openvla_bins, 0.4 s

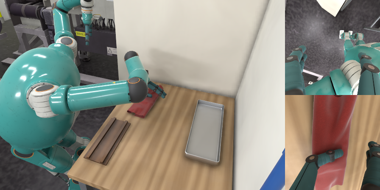R 34 15 1132, 37 83 42, 85 -12 -51, 59, tips 0 15 128, 12 91 138, -12 91 138. L -316 -331 1237, -11 81 58, 14 59 -80, 126, tips 0 75 145, 12 -74 147, -12 -74 147. Base. Camera 1583, 1 -80 -60

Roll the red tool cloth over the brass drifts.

114 124 133 128 128 128 121 128 128 128 128 128 128 128 128 128 128 128 128 128 128 128 255 128 128 128 128 128 128 128 128 128 128 128 128
